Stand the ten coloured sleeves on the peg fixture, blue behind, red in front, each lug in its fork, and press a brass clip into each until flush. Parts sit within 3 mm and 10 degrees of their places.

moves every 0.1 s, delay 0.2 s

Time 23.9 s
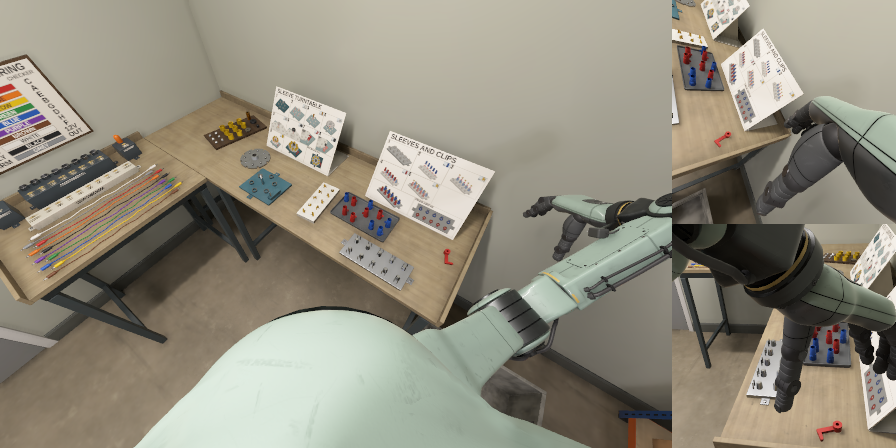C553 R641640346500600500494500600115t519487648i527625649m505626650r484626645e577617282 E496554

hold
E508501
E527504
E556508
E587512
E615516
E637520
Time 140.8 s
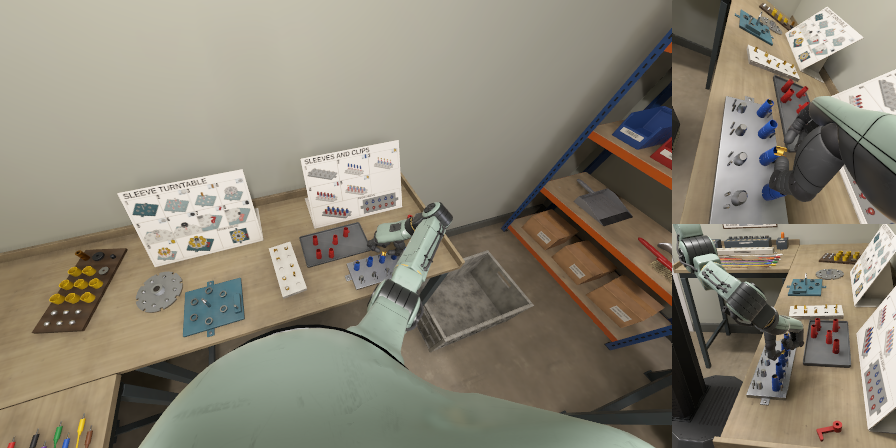C551 R546704377499600500403499525012t522534629i523579631m508553590r487548580e532639302 E483552

hold
R500500500
hold
Rt500502500i500498500
Rt500505500i501495500
hold
Ri501495500
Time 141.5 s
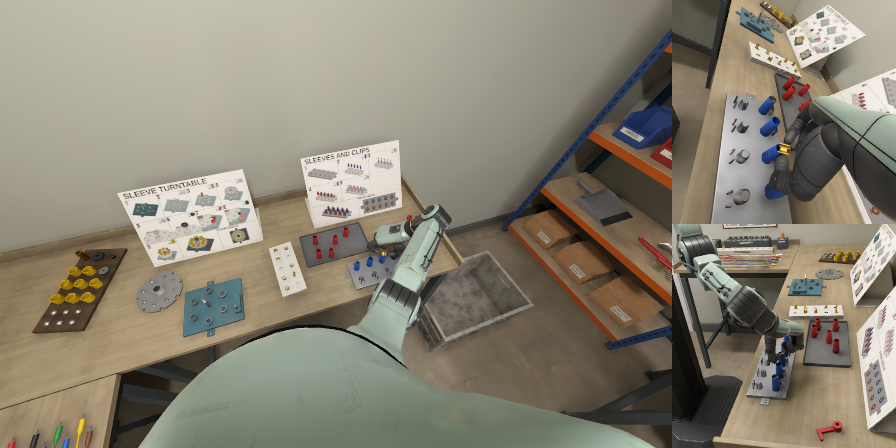C551 R546707377499600501403499525012t522534629i523578631m508553590r487548580e532639302 E483552

Ri500495500
Rt500501500i500495500
Rt500502500i500495500
Rt500503500i500500499
Rt500500499i500499499
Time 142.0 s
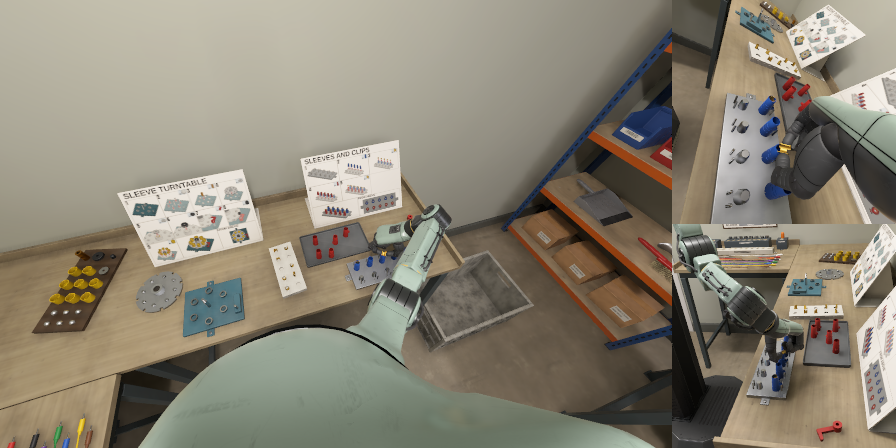C551 R546706377499600501403499525003t522539629i524571631m508553590r487548580e532639302 E483552

R500500500t500500499i500498499m500500497r500500498
Rt500500499i500497499m500500496r500500497
Rr500500497
Rm500500497r500501497
Rt500502500
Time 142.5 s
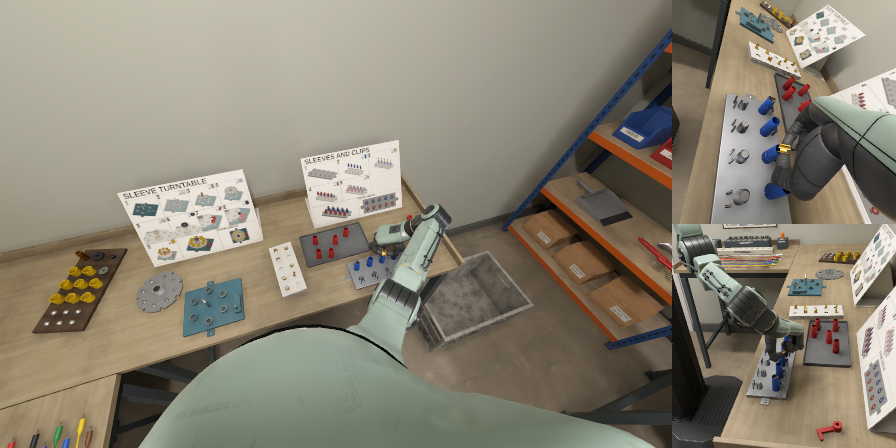C551 R546706377499600501403499525003t522539628i524569630m508553587r487548578e532639302 E483552

Rm500500498
Rr500500499
hold
hold
hold
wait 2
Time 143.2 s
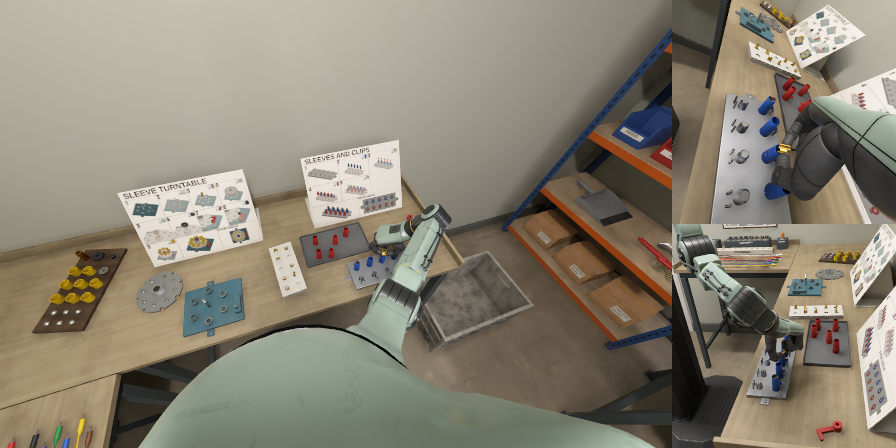C551 R546706377499600501403499525003t522539629i524569630m508553584r487549574e532639302 E483552

R500499500
R500497500
R500495500
R500494500
R500493500
R500492500
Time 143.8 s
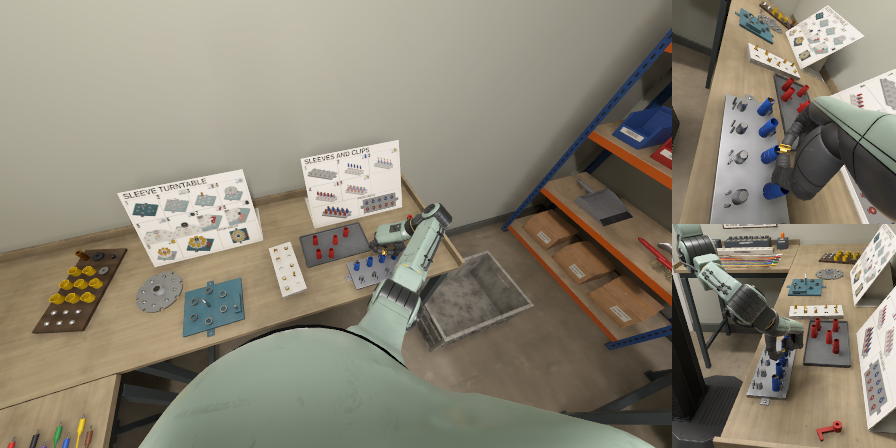C551 R546705377499600501403499525002t522540629i524569630m508553584r487549574e532639302 E483552

R499491499
R499491499
R500492500
R500494500
R500496500
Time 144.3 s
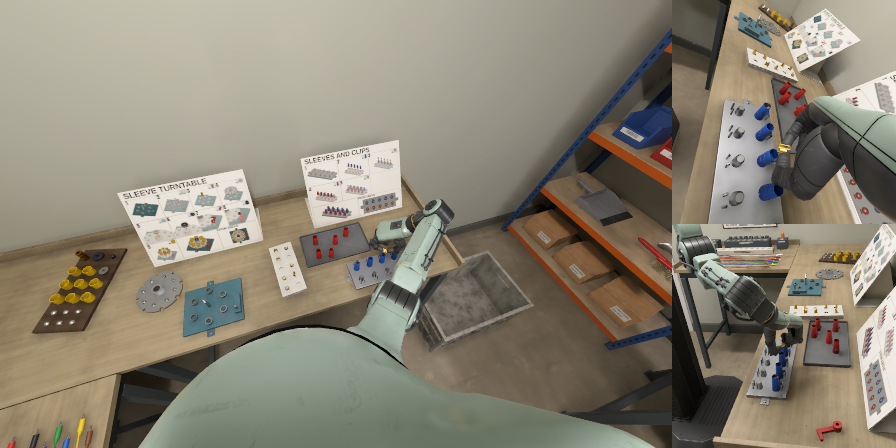C551 R546700377499600501403499525002t522540629i524569630m508553584r487549574e532639301 E483552

R500499500
hold
Rt501502499i500498500
R500499500
R500496500
R499493500501499500500
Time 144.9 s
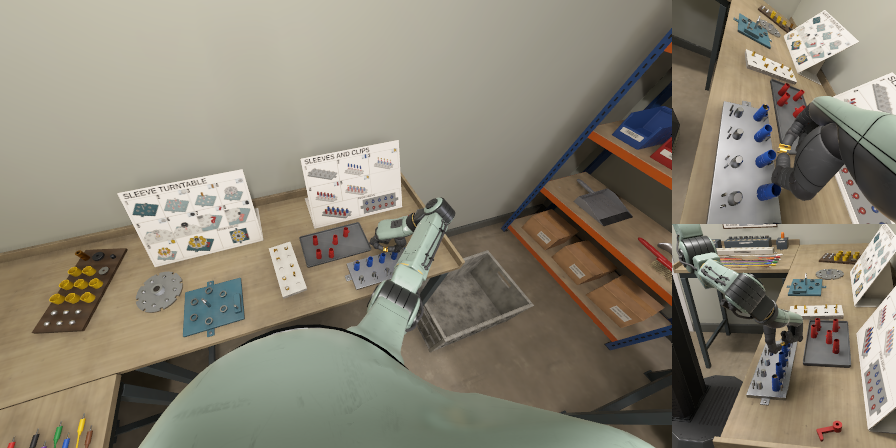C551 R546699377499600501403499525002t522540629i524569630m508553584r487549574e532639302 E483552

R493492499504498501500
R486493499508496502500
R479494498513494502500
R475496497515494502500
R473498496516494502500
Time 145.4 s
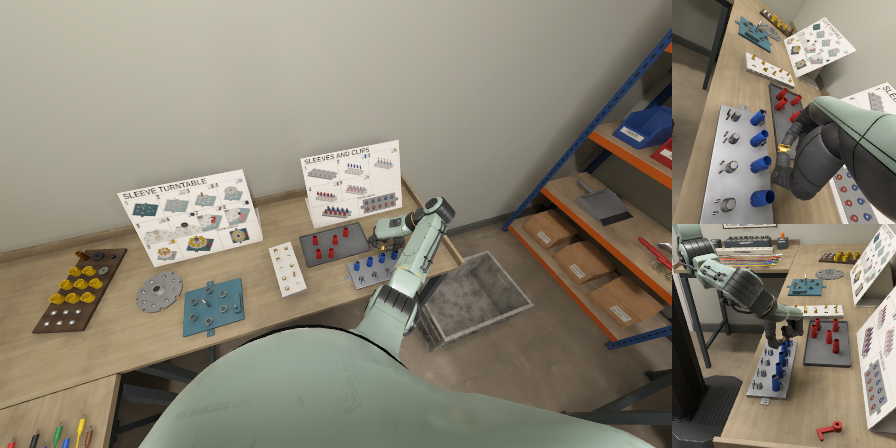C551 R543696377497600507402496522002t523540628i524569631m508553584r487549574e530642299 E483552

R473499496517494502500
R473500496518495502500
R472500496518496502500
R472501495518497501500
R472502494519497500500
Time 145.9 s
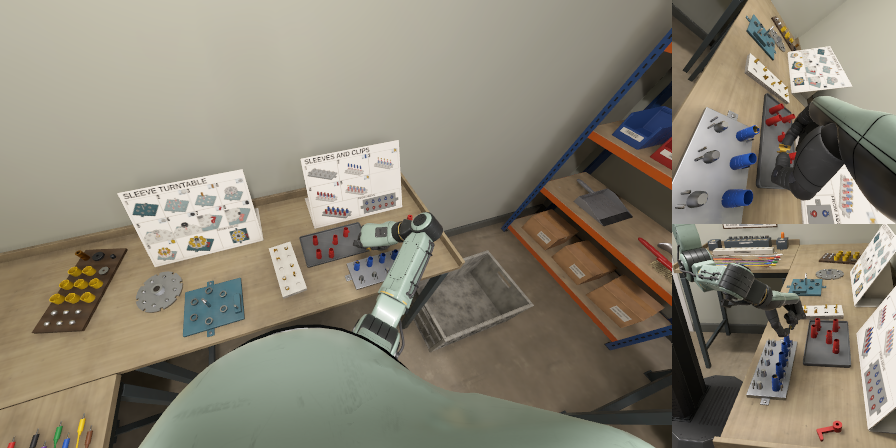C551 R528694377493593537401489508002t523540628i524569631m508553584r487549574e520653285 E483552

R471502493519498500500
R472502493518499500500
R472504492518500499500
R472505492517501499500
R473508491516502498500
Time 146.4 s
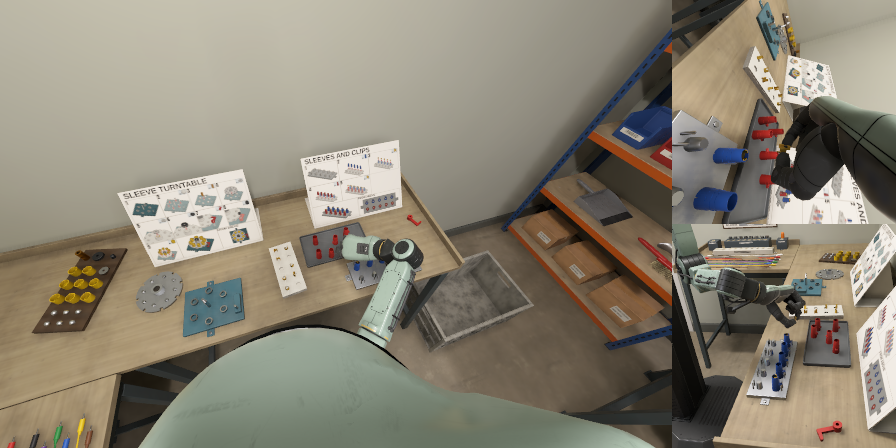C551 R512694375491575566401488500002t523540628i524569631m508553584r487549574e508662267 E483552

R474511490516502498500
R477516490513503498500
R481521492510503499500
R489525495506502499500
R496527498
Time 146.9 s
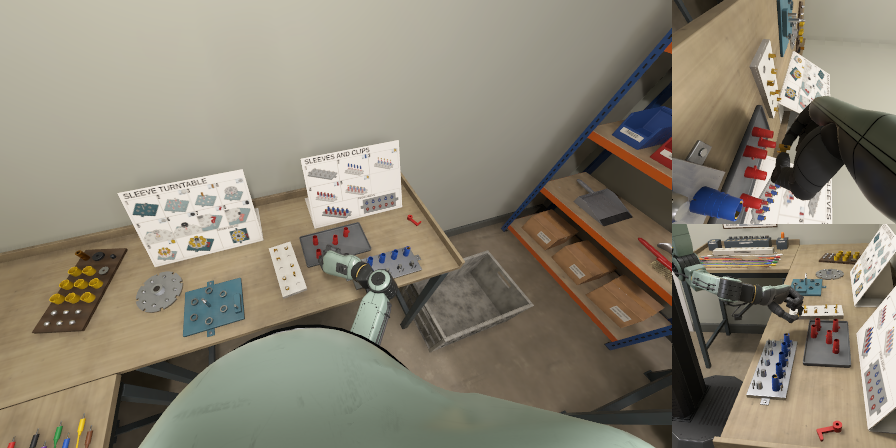C551 R498698371496553585400492501002t523540628i524569631m508553584r487549574e497665247 E483552

R499526500501500500500
R500522500
R500516500
R500510499
R500505499
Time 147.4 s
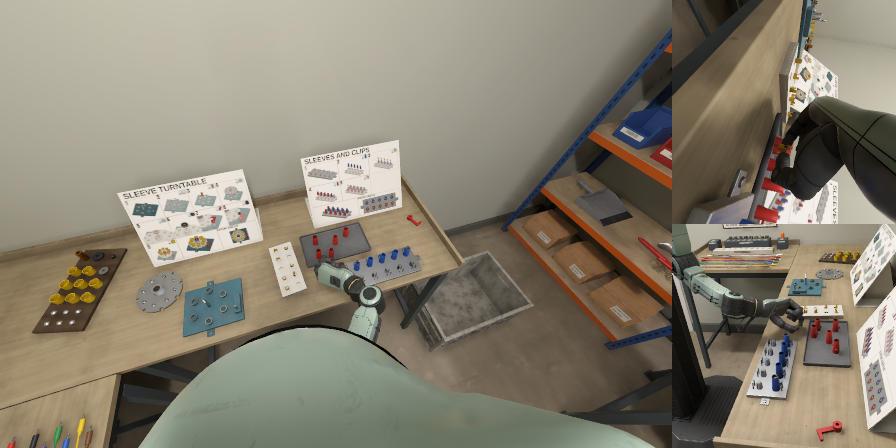C551 R495711370498548588400493502002t523540628i524569631m508553584r487549574e496665244 E483552

R500502500
hold
hold
R500503500
R500507500
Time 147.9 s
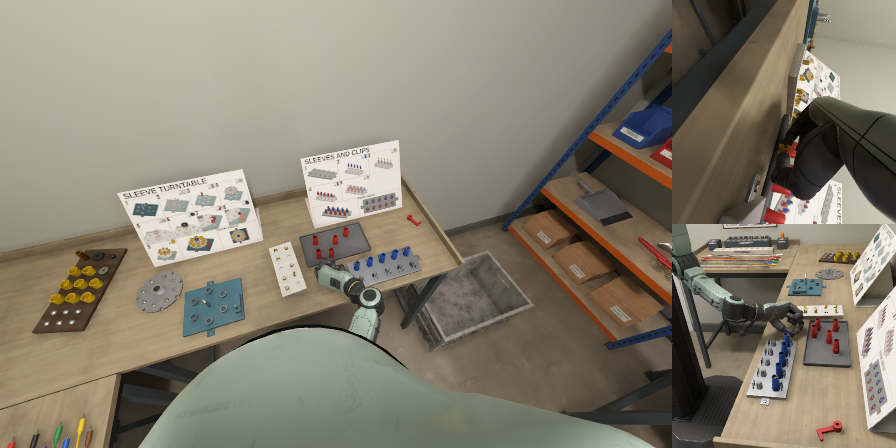C551 R495714370498548588400493502002t523540628i524569631m508553584r487549574e496665244 E483552

R500507500
R500506500
R500503500
hold
hold
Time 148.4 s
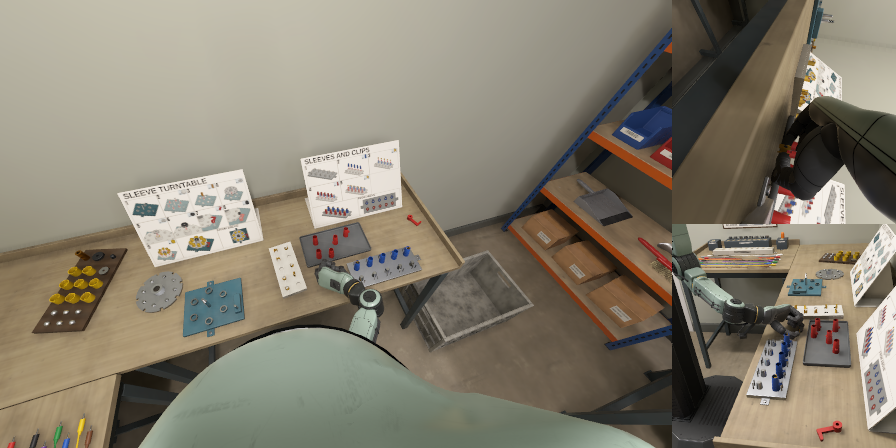C551 R495717370498548588400493502002t523540628i524569631m508553584r487549574e497665245 E483552

Rt500501500
Rt500501500i500499500
Rt500499500i500501500
hold
Rt500498500i500502500
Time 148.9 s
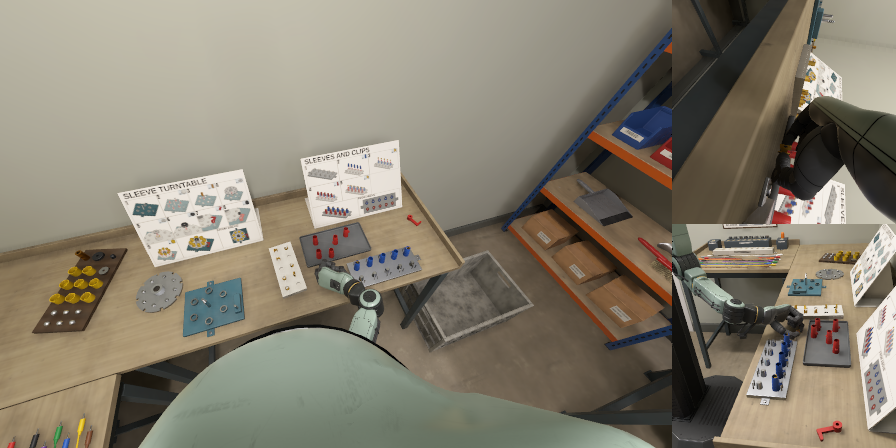C551 R495717370498548588400493502002t522540629i524569631m508553584r487549574e497665245 E483552

Rt500498500
Rt500495500i499505500
Rt500493500i499508499m500500503r500500503
Rr500499504
Rr500499504
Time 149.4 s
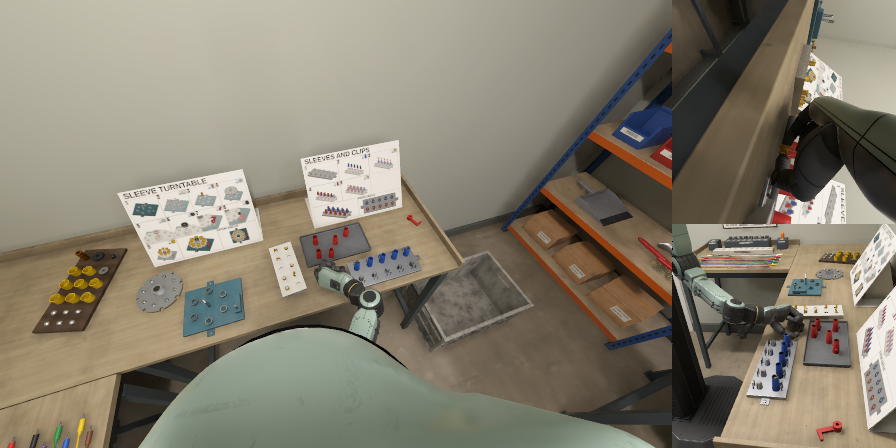C551 R495717370498548588400493502008t522536628i524573631m508553584r487549574e497665245 E483552

Rm500500503
Rm500500503r500500501
Rr500500501
hold
hold
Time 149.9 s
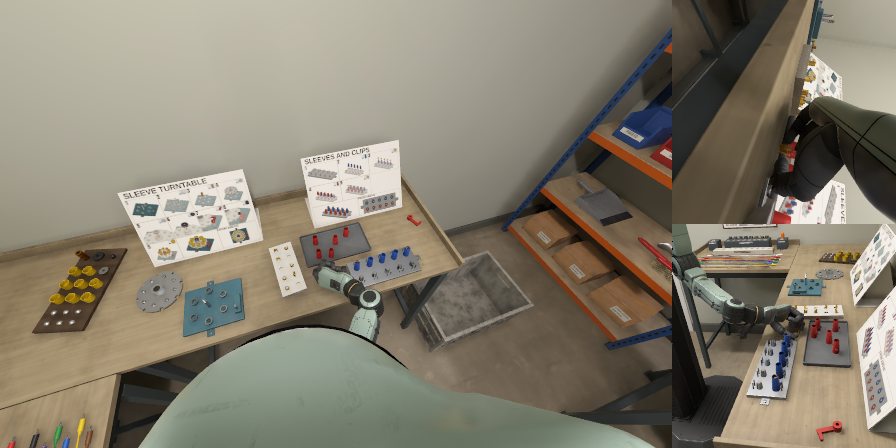C551 R495717370498548588400493502015t522532628i523579630m508553589r487548579e497665245 E483552

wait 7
R500491500
R500480500
R500467500500499501500t500501500
R500457501498499502500t500502500
R501454502493500504500t500502500
R501455503488501506500
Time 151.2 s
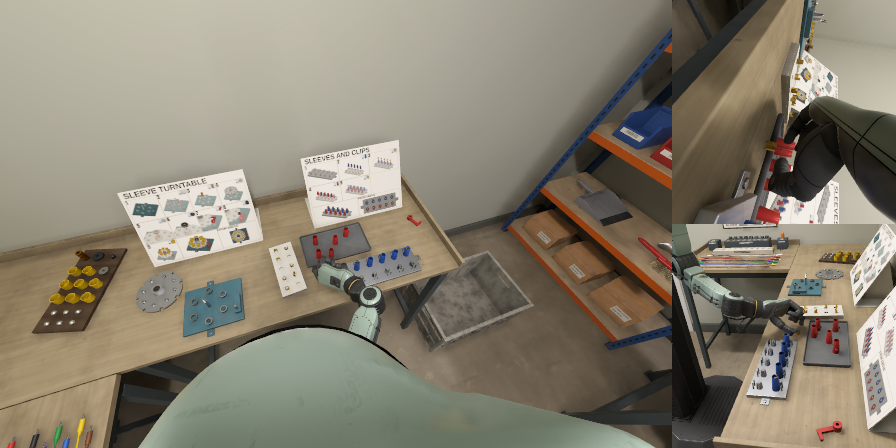C551 R495709370497548588400492501015t522532629i523579630m508553589r487548580e496665244 E483552

R501461502484503508500
R501474501479506509500
R501486500476508508500
R501492501475510508500
R501497500475514508500
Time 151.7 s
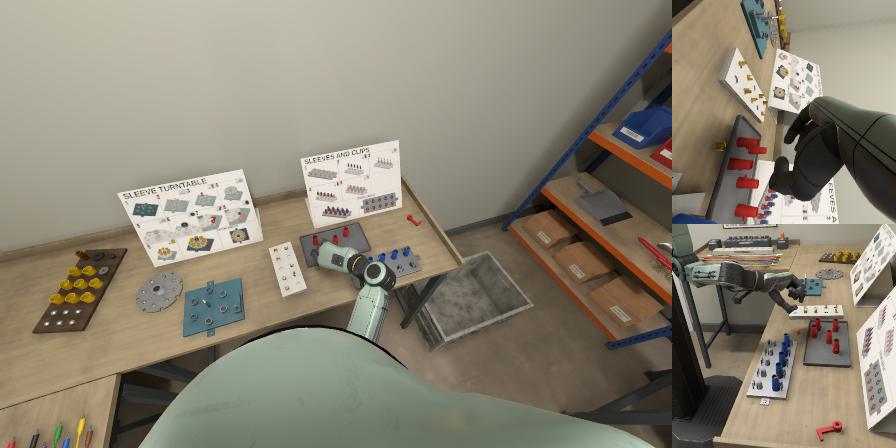C551 R496688370495572570403481513013t522533629i523579630m508553589r487548580e499664252 E483552

R501502499474517507500
R501507499473521506500
R502510500474525505500
R503513500477527505500
R503515500482527503500
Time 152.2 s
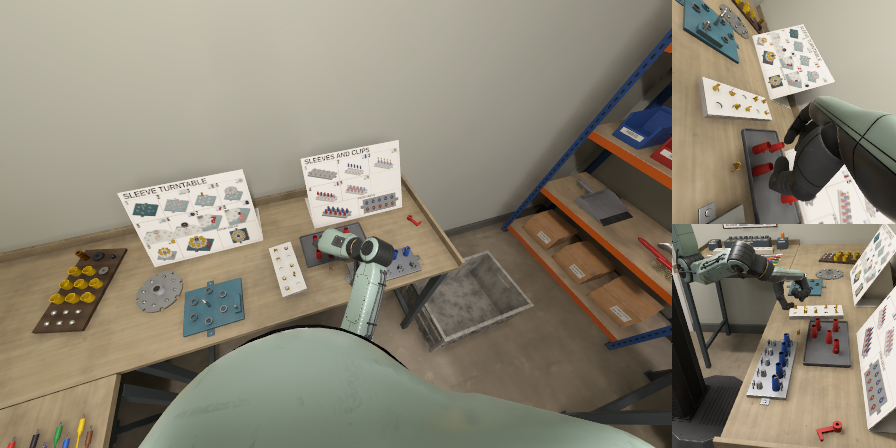C551 R496689368499594533414482547013t522533629i523579630m508553589r487548580e501663261 E483552

R502514500487522502500
R501511500491516501500
R500506500496510500500
R500502500499504500500
hold
